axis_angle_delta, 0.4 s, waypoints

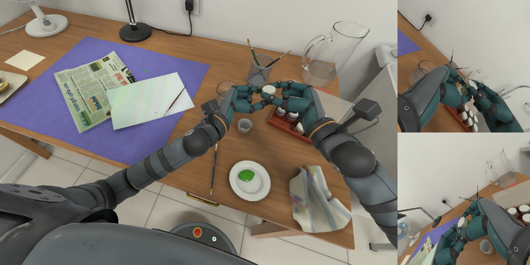R 486 -45 952, 29 94 -20, 96 -29 -1, 15, tips 13 26 125, 15 68 125, 7 45 63, -10 43 56, -22 42 51. L 484 -34 928, 46 -88 -5, -89 -47 0, 11, tips 18 -29 124, 15 -64 125, 7 -45 63, -10 -43 56, -22 -42 51. Camera 119 21 1280, 50 17 -85, 32 -95 0

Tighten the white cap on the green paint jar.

right position: 0.0 0.0 0.1; rotation: 0.84 -0.43 -0.33 0.1; gripper: 0.0; thumb: 0.5 0.9 -0.2; index: 0.1 -1.0 -0.3; middle: 0.0 0.0 0.1; ring: 0.0 0.0 0.0; little: 0.1 0.0 0.1
left position: 0.0 0.0 -0.5; rotation: 0.53 0.77 0.34 0.8; gripper: 0.0; thumb: 0.0 -2.5 -0.8; index: 0.4 2.6 -0.9; middle: 0.0 -0.1 0.0; ring: 0.0 -0.1 -0.1; little: 0.1 0.0 0.0
